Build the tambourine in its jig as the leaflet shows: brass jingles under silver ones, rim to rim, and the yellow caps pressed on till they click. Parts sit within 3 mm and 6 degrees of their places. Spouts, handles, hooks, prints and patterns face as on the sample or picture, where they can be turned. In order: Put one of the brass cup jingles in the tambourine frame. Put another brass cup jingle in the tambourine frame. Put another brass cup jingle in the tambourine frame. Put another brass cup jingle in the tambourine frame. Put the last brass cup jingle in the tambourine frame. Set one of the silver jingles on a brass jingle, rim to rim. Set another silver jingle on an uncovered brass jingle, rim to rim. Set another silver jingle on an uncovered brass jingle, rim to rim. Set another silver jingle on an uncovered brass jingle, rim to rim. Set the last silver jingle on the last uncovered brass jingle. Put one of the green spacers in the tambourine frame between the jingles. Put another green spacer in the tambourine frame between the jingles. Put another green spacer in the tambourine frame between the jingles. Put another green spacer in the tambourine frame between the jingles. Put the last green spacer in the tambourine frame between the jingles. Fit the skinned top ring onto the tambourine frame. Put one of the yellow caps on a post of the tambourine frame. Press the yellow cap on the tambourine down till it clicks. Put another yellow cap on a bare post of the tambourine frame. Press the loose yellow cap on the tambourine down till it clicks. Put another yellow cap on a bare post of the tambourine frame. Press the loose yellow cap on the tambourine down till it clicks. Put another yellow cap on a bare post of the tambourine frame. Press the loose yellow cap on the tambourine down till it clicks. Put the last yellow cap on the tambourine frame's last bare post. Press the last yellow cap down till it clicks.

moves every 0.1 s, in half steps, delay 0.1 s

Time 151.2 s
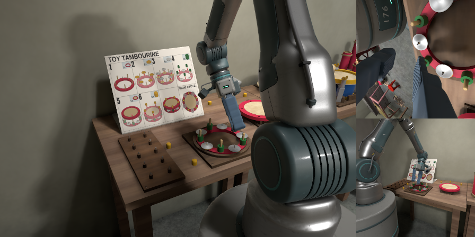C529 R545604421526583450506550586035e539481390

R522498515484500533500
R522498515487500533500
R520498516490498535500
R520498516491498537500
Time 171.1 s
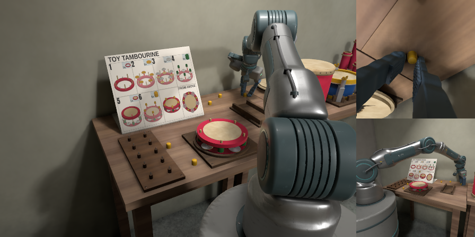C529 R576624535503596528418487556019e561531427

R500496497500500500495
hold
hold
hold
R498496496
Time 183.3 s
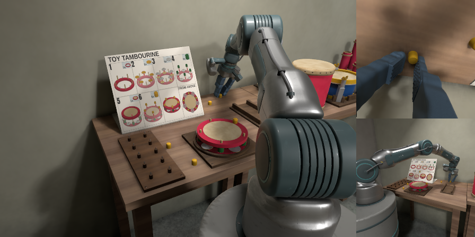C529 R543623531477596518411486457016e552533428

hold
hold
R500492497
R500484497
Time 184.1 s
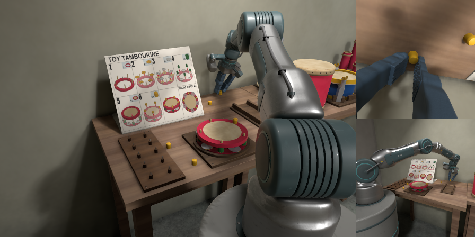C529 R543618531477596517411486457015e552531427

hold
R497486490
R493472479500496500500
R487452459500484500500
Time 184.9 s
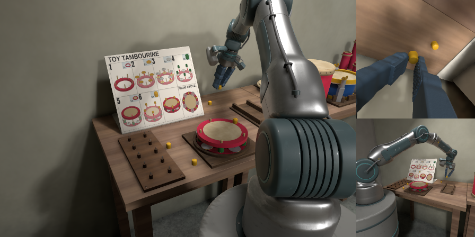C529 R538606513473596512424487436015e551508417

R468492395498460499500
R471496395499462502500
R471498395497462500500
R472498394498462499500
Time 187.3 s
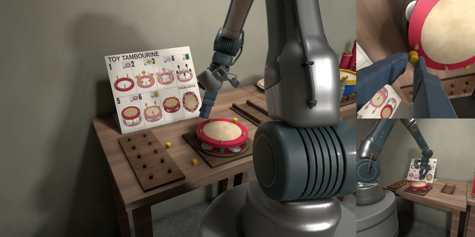C529 R519606446473596489493486401015e542477385

R519500492
R515500494
R505502497
R501506498
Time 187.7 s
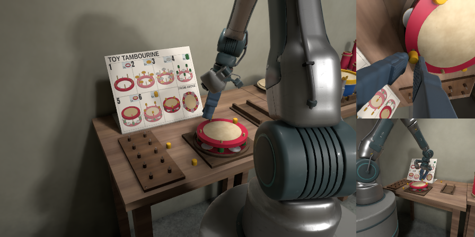C529 R522607445473596489493486401015e544477385

R498510499
R498508499
R501506498
R501502498
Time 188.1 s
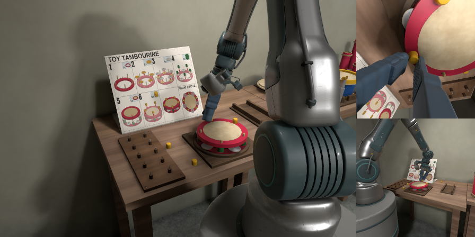C529 R522609445473596489493486401015e543478386

hold
hold
R498498499500500500504
hold
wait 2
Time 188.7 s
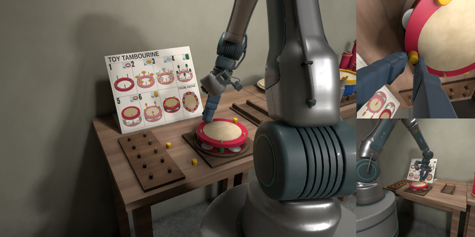C529 R522609445473596489492486401019e543478387

R500496497
R500492497
R501482498502500494500
R503468500507498485500
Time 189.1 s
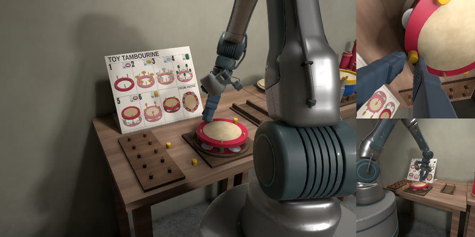C529 R522608445474596489492486401019e543477385

R506468502509498479500
R511484506509498479500
R514498511508498481500
R516502512508500481500
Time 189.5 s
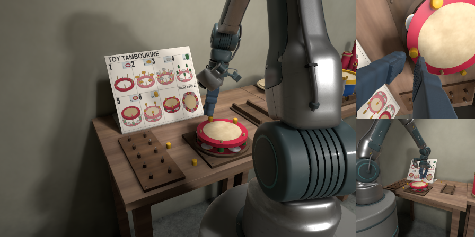C529 R524604446488599495492494400019e540474381

R513502510506500482500
R506502505506498487500
R502504501505498491500
R500506497502500497500
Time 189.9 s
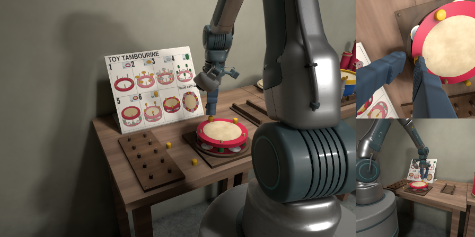C529 R526605448499600499493499400019e538475380

R500510497
R501516498
R501520498
R501526498
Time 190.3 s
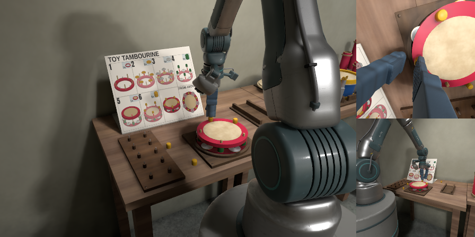C529 R526606448500600500493500400019e538475381

R501534498
R500540497
R500544497
hold
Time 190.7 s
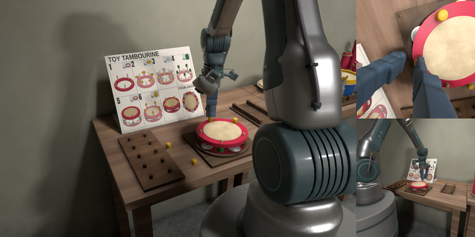C529 R526607448500600500493500400019e538475382

hold
R501530496
R501514496
R501496498
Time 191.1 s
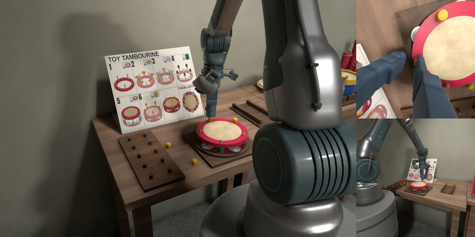C529 R526606448500600500493500400019e538475382

R502480501
R504466524500494500500
R507464546500486500500
R510478577497478500500
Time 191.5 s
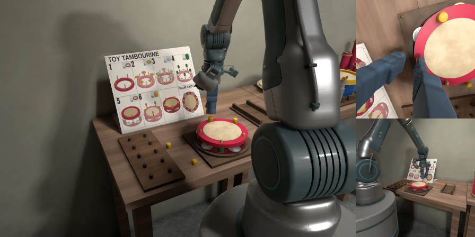C529 R526602452500600499496499400019e539475382

R513492597496474499500
R514498605496472499500
R512498604496470499500
R512496604497470500500
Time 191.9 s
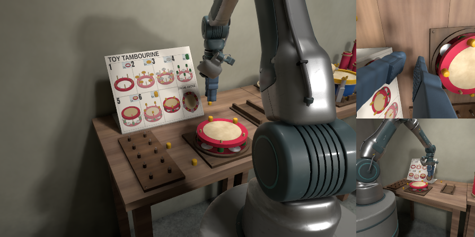C529 R529601473501600495516495401019e539487398

R514498605498472499500
R514498605497472498500
R512504601497472498500
R512532581498472499500
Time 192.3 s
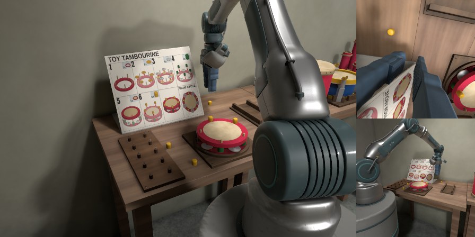C529 R532601497503600491537491408019e539506415

R509560556500472497500
R503568528500478497500
R499562507501486498500
R500544497
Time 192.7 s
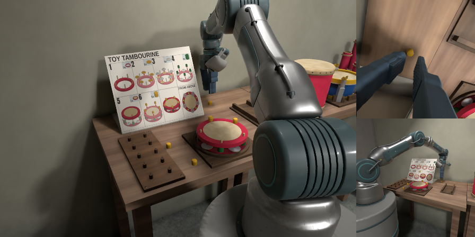C529 R533613507505599490553489416019e538520423

R500524497
R498510499
R500502497500500500500
R500498497
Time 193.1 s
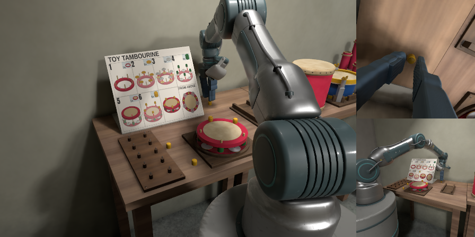C529 R533619507506599491554489417019e538522424

hold
R500500497
R501506496
R502516494
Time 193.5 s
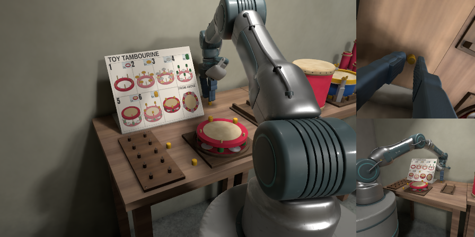C529 R533619507506599491554489417019e538522424

R502520494
R501520496
R500514497
R498508499
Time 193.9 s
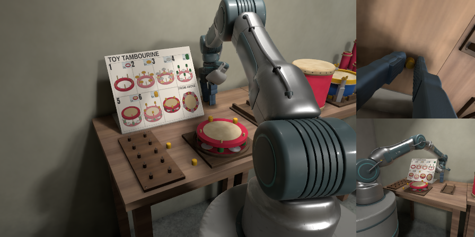C529 R534624507506599491554489417019e538523424

hold
hold
R498498499500500500496
hold
hold
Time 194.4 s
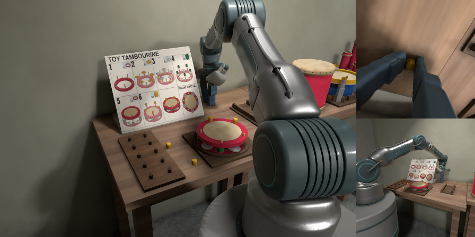C529 R534624507506599490554489417015e538524425

R500498497500500500497
hold
hold
R500498497502500501496
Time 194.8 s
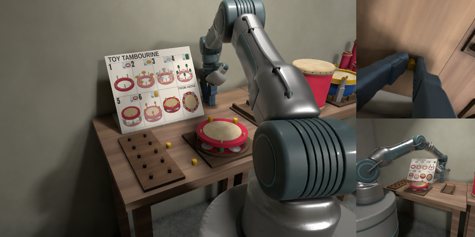C529 R534624507506599490554489417014e538524425

R500492497500500500490
R500486497
R498476499500500500510
R500470497
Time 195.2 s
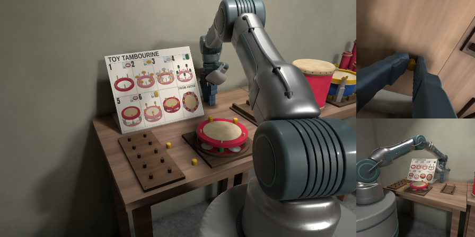C529 R534623507506599490554489417014e538523424

R500476497
hold
R500498497501500498490
hold
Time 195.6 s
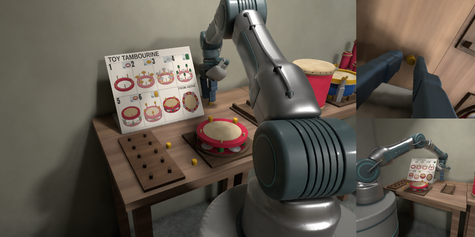C529 R534620507505599490554489417024e538521423

hold
hold
hold
R498496499500514500505
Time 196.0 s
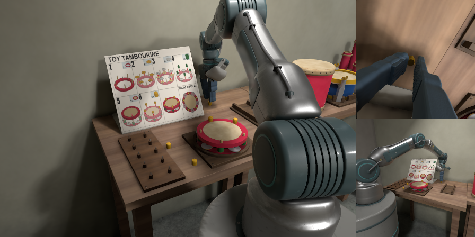C529 R534620507506599491554489417014e538521423

R498494499500528500500
R498492499500536500500
R497492498500538500500
R495494496500534500500
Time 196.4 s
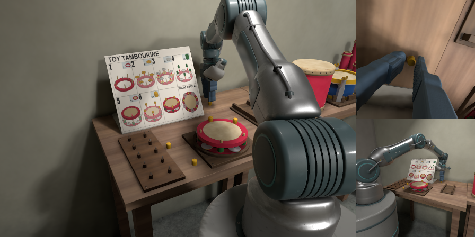C529 R533619507504599490535489407019e539522424

R494498498500528500500
R496498499502518501500
hold
hold
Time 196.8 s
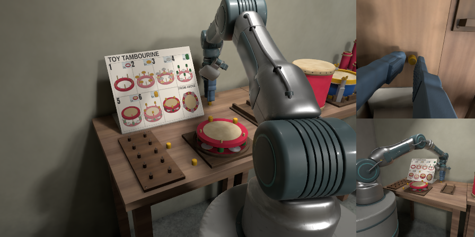C529 R533619507502599489518489402019e539522424

hold
R499508492
R500516487
R499520489
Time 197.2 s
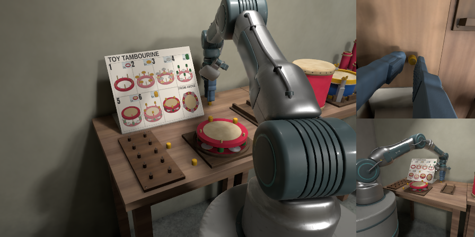C529 R533620506502599490519489402019e539522424

R499520494
R500516497
R500508500
R500500500500500500500
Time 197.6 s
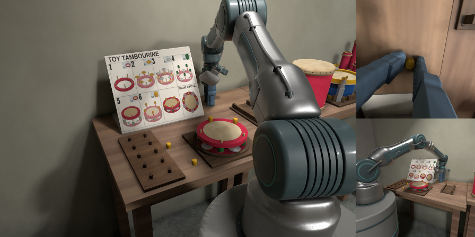C529 R533624505502599489519489402019e539523424

hold
hold
R498498499500500500495
hold
